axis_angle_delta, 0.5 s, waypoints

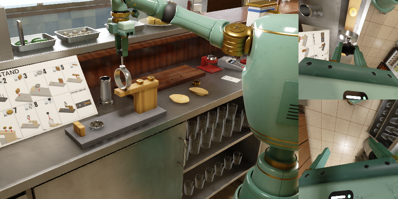R 335 -340 1183, 0 0 -100, 22 98 0, 110. L -46 665 1212, 0 0 -100, -65 -76 0, 31. Base. Camera -1147 356 1557, 89 16 -43, 18 -98 1

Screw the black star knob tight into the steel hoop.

right position: 0.0 0.0 0.0
left position: 0.0 -0.1 -1.3; rotation: -0.79 -0.17 0.59 0.4; gripper: 1.8
base: 0.0 0.0 0.0
